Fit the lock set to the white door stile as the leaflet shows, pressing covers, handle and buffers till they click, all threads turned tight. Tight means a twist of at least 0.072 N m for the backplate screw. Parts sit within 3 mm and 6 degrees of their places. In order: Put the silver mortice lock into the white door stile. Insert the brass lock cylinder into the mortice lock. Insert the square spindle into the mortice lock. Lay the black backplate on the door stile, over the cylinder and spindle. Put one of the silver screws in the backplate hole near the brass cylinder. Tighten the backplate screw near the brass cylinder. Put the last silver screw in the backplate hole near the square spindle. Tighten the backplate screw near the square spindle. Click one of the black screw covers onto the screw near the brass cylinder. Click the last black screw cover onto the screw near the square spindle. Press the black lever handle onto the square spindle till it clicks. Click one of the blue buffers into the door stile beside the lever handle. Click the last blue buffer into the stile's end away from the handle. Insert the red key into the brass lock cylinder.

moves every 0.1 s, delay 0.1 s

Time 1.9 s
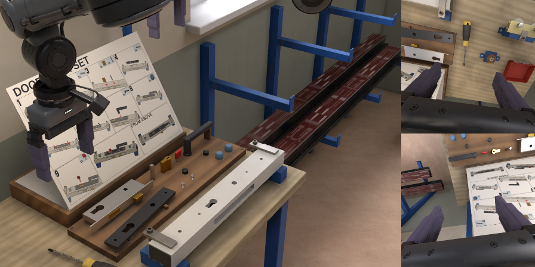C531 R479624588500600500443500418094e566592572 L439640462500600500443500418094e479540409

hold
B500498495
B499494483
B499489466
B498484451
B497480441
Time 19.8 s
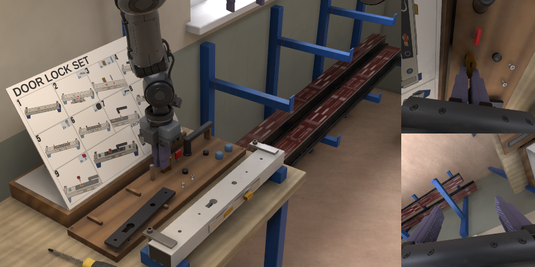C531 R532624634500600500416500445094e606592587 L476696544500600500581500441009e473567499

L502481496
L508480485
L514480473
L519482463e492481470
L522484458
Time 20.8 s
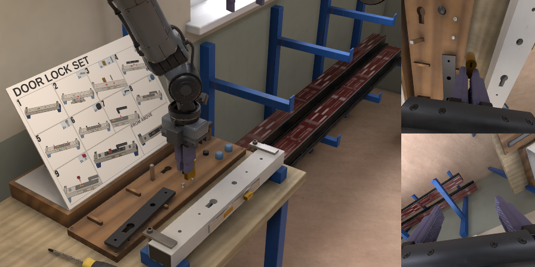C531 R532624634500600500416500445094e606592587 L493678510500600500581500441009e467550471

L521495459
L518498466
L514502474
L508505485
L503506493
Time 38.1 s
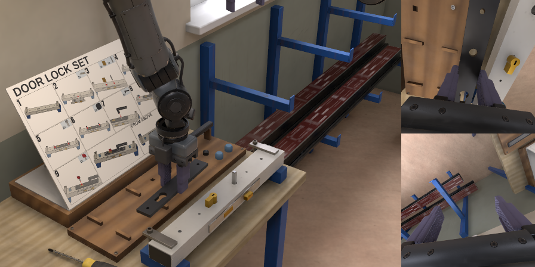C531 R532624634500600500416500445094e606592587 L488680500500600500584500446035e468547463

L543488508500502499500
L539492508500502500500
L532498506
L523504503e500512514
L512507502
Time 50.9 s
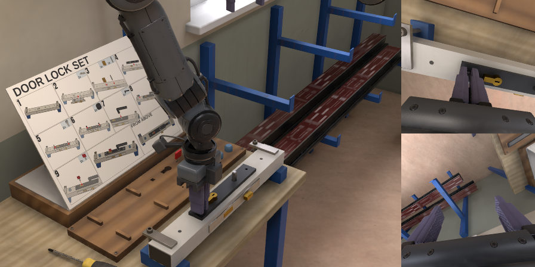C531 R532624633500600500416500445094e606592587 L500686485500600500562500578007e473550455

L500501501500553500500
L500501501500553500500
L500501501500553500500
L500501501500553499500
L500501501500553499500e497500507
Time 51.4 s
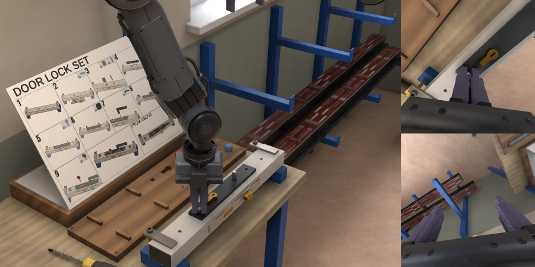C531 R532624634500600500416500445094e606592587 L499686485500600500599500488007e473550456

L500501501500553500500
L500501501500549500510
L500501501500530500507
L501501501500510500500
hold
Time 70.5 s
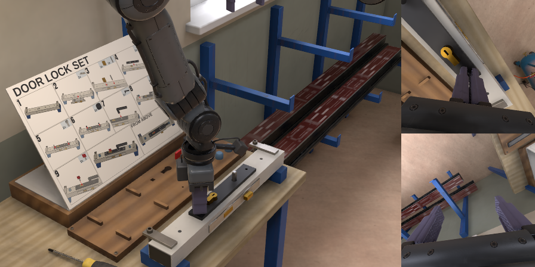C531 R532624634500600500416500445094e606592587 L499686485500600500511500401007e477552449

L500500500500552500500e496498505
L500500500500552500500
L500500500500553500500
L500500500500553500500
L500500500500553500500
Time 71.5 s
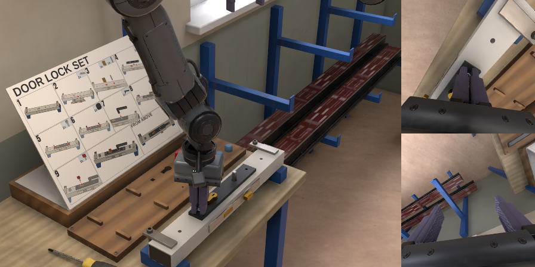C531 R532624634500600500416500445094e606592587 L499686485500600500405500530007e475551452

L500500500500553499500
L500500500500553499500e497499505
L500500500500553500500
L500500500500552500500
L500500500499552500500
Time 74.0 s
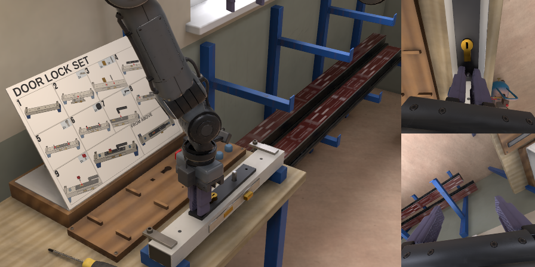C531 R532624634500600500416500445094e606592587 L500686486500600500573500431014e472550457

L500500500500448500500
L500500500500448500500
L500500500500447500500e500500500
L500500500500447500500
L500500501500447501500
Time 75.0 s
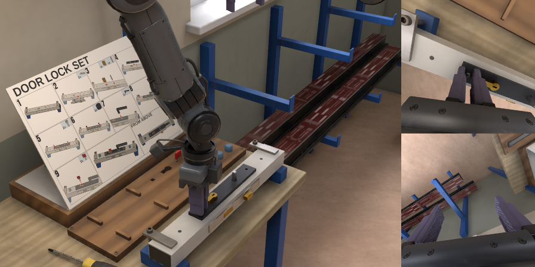C531 R532624634500600500416500445094e606592587 L499686485500600499529501596014e474551454

L500500500500447501500
L500500500500447501500
L500500500500447500500e500500500
L500500500500447500500
L500500501500447500500
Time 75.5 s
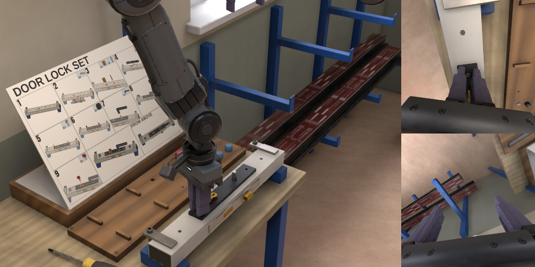C531 R532624634500600500416500445094e606592587 L500686485500600499433501574014e474551453

L501500500500447500500
L500500500500447501500
L500500500500448501500
L500500500500448500500
L500500500501447500500
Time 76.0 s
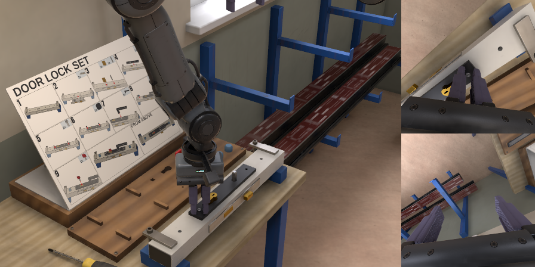C531 R532624634500600500416500445094e606592587 L499686486499600499402499482014e475552451

L500500500501447500500e500499499
L500500500500447500500
L499500501500447500500
L501500500500447500500
L501500499500451500500
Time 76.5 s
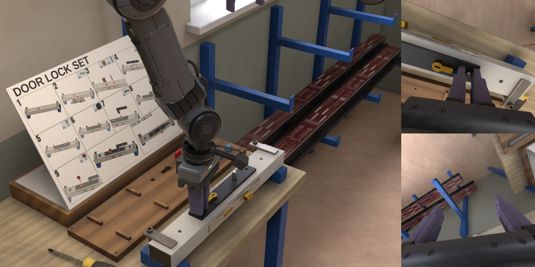C531 R532624634500600500416500445094e606592587 L499686486500600500464500407014e476552450

L500500500500470500500
L499500500500490500500
hold
L500500500500500500486
hold
hold
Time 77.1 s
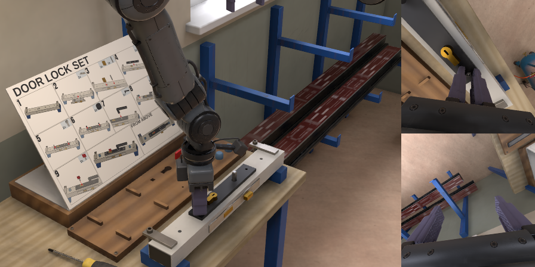C531 R532624634500600500416500445094e606592587 L499686485500600500511500401014e477552450

hold
hold
hold
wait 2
L500500500500523500500
L500500500500545500500
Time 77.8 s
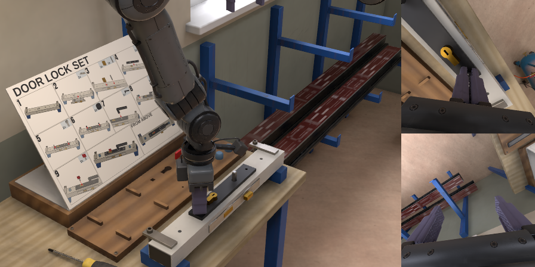C531 R532624634500600500416500445094e606592587 L499686485500600500506500400007e477552450

L500500500500552500500
L500500500500553500500e497499505
L500500500500553500500
L500500500500553500500
L500500500500553500500
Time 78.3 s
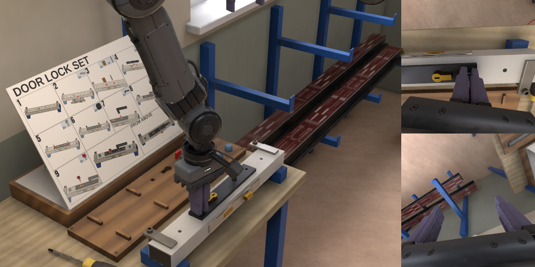C531 R532624634500600500416500445094e606592587 L499686485500600500419500442007e475552451

L500500500500553500500
L500500500499553500500
L500500500499553500500
L500500500500553500500
L500500500500553499500
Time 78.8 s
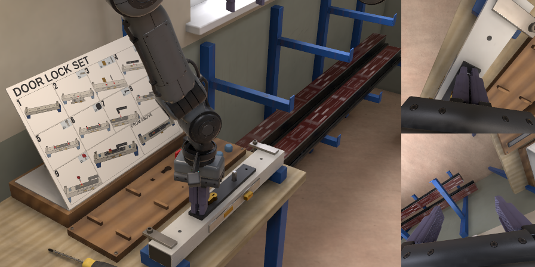C531 R532624634500600500416500445094e606592587 L499686485499600500408500539007e475551452

L500499500500553499500
L500499500500553500500e497499505
L500499500500553500500
L500499500500553500500
L500499500500553500500
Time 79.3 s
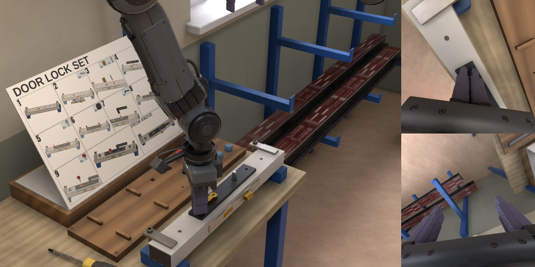C531 R532624634500600500416500445094e606592587 L500686485500600500486500599007e474551454

L500499501500553500500
L500499501500553500500
L500499501500553500500
L500499501500553500500
L500499501500553500500
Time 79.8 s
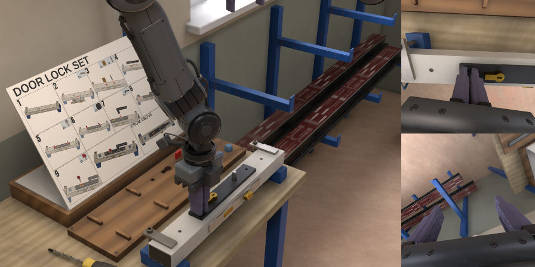C531 R532624634500600500416500445094e606592587 L499686485500600500576500564007e473551455

L500499500500554500500e497499506
L500499500500554500500
L500500500499553500500
L500500499499553500500
L500499499500554499500
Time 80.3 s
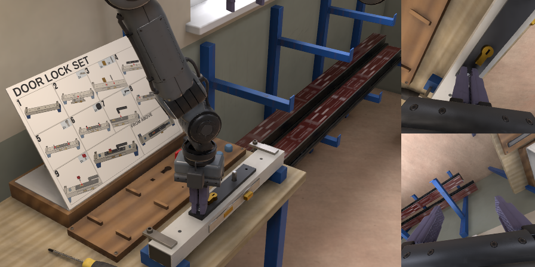C531 R532624634500600500416500445094e606592587 L500686486499600500595500469007e472550457

L500499500500550499500
L500500500500531500500
L500500500500511500500
hold
hold
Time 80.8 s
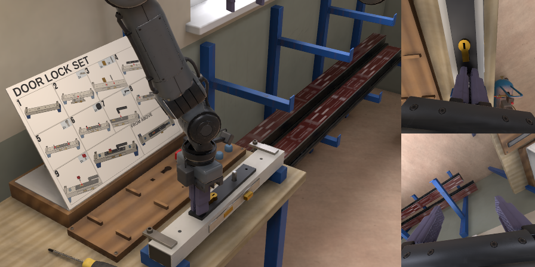C531 R532624634500600500416500445094e606592587 L500686486500600500562500421007e472550458

L499500500500500500510
L499500500500500500508
hold
hold
hold
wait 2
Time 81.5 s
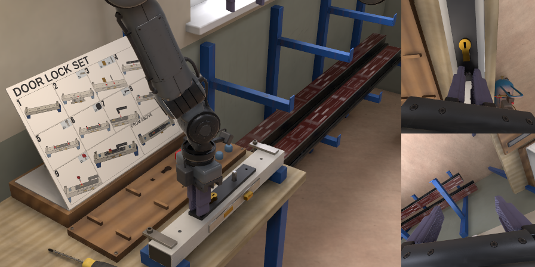C531 R532624634500600500416500445094e606592587 L499686486500600500562500421015e472550458

hold
L501493500
L501487501500500500504
L499487506500499500500
L498490514500498500500
L497495528500496500500
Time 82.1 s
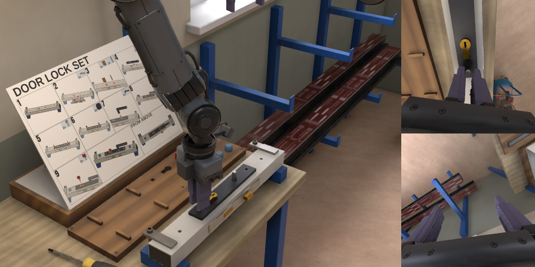C531 R532624633500600500416500445094e606592587 L499682487500600500562500422015e471547456

L497501541500494500500
L497507548500493500500
L496511550500492500500
L496514550500492500500e498523539
L496515548500492500500e501523539
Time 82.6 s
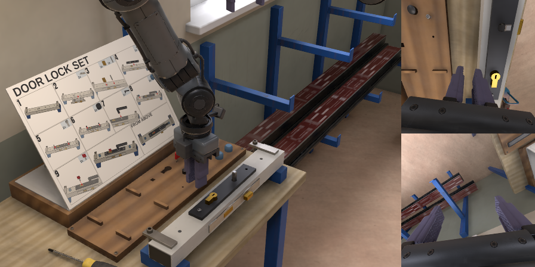C531 R532624634500600500416500445094e606592587 L498684509500600500571500429019e470555467

L496515546500493500500
L497516541499494500500
L497516534500495500500
L498515526500496500500
L499512514
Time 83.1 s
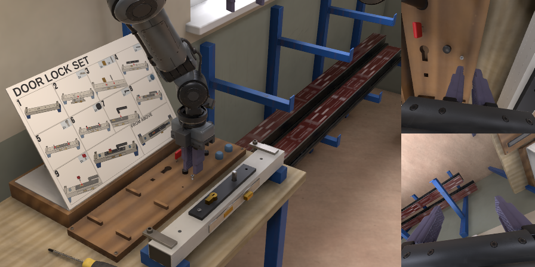C531 R532624634500600500416500445094e606592587 L495692533500600500579500439019e472567487

L500508507500499501500
L499504502
hold
hold
hold
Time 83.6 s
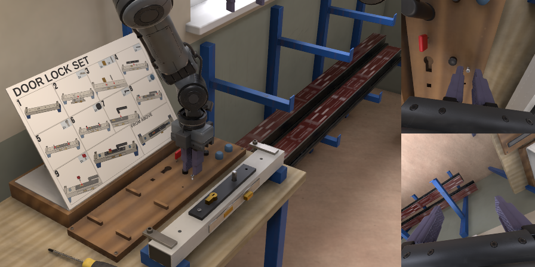C531 R532624634500600500416500445094e606592587 L495696537500600499581500441019e474570491

hold
hold
hold
L500500499
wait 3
L499505500
L499510500501499499500
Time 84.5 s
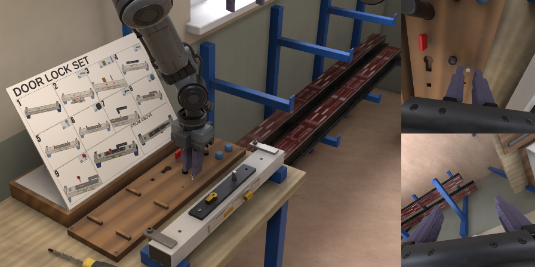C531 R532624634500600500416500445094e606592587 L495696537499600499581500441019e474570491

L501510500
L501507501
L500504501
hold
hold
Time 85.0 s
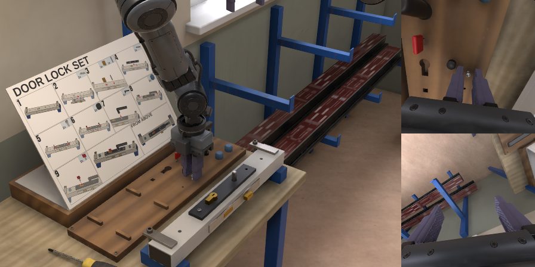C531 R532624634500600500416500445094e606592587 L495700537500600500581500442019e476572492

L500500500500500500481
hold
hold
hold
hold
hold
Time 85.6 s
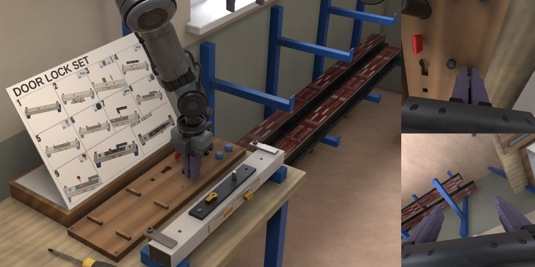C531 R532624634500600500416500445094e606592587 L495700537500600500581500442008e476572492

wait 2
L500493500
L500487500500498500500
L501484499500487500500
L505485498500474500500
L508487497499461500500
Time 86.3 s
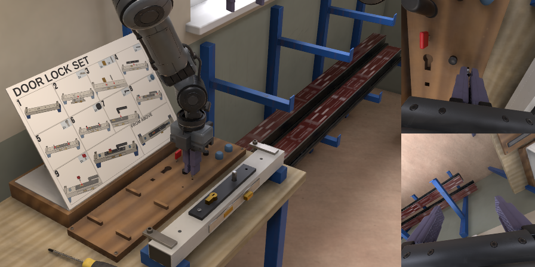C531 R532624634500600500416500445094e606592587 L495696537500600500586500449007e474570489

L511490496500453500500
L511491496500450500500
L511492495500449500500
L510493496500448500500
L511494496500449500500
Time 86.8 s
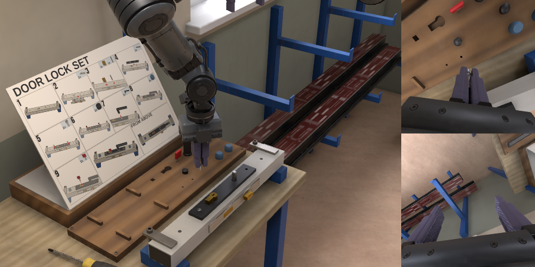C531 R532624634500600500416500445094e606592587 L501690535500600500594500533007e476571481

L511494496500449500500
L511494496500449500500
L511495496500449499500e505504491
L510495496500449499500
L510494496499449500500
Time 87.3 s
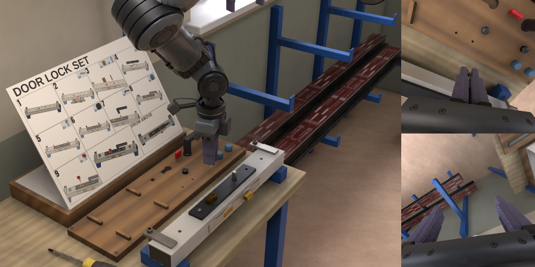C531 R532624634500600500416500445094e606592587 L507686532500600500524500597007e479574475

L511495495499449500500
L511495497500449500500
L510495496500449500500
L511495496500449500500
L511496496500449500500
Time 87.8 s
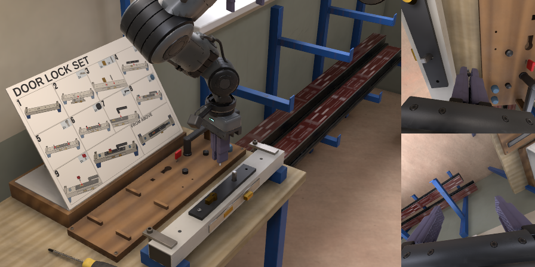C531 R532624634500600500416500445094e606592587 L512683530500600500432500573007e483578468

L511496496500449500500
L511495496500449500500e510506491
L512495496500449500500
L511496496500449500500
L512496495500449500500
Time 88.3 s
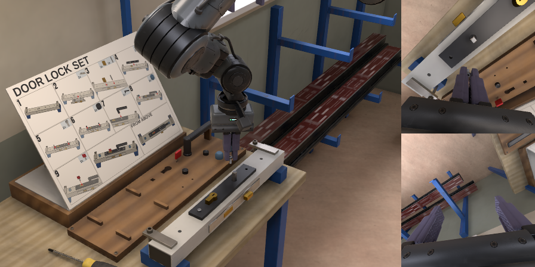C531 R532624634500600500416500445094e606592587 L519680528500600500401500484007e490581462

L513496495500449499500
L514497495500449500500
L514498495500452500500
L510501496500465500500e515506491
L504504498500479500500e508503496
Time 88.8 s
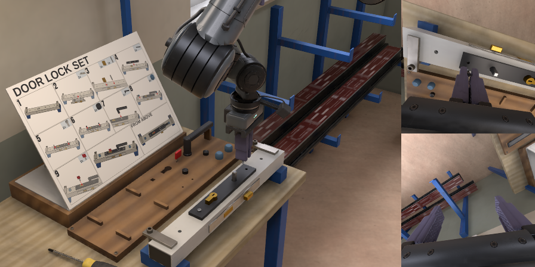C531 R532624634500600500416500445094e606592587 L526679525500600500458500409007e501586454

L501503500500491500500
hold
L500500500500500500500
hold
hold
L500504500
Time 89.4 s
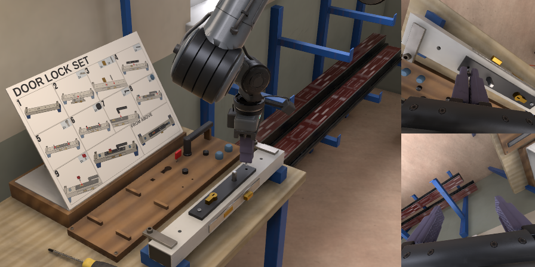C531 R532624634500600500416500445094e606592587 L527680524500600500476500403007e503587453

L500507500
L500507500
L500505500
L500503500
hold
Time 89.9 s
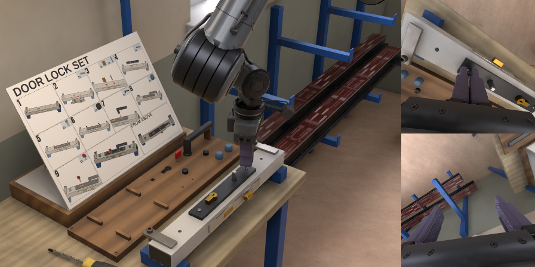C531 R532624634500600500416500445094e606592587 L527683524500600500476500403007e503588453

hold
hold
L500502500
L500504500
L501505500
L501504500
